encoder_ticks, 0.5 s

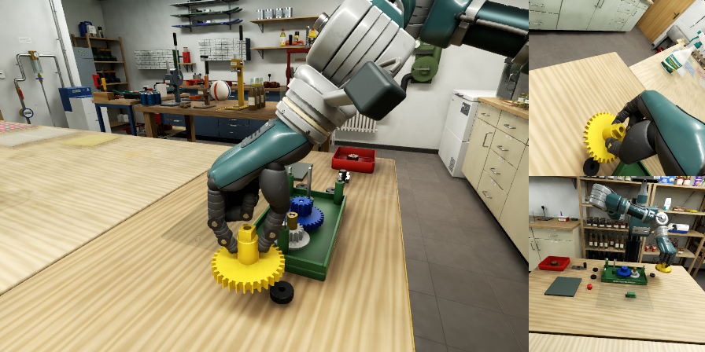R joints 111 19 -108 111 67 -61 79, 499 100 107, 0 0 -100, 92 38 0, 7, tips 15 31 124, 16 63 125, 7 44 70, -10 40 62, -21 40 55. Torso joints 654. Base. Camera 383 331 290, 35 -86 -37, -93 -38 -1
3314,2269,822,3313,2814,1351,2948,7,15,31,124,16,63,125,7,44,70,-10,40,62,-21,40,55,654,0,0,2048

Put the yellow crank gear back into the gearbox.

3386,2519,809,3425,2894,1369,2776,0,17,46,119,18,48,120,7,44,65,-10,41,57,-21,40,53,654,0,0,2048
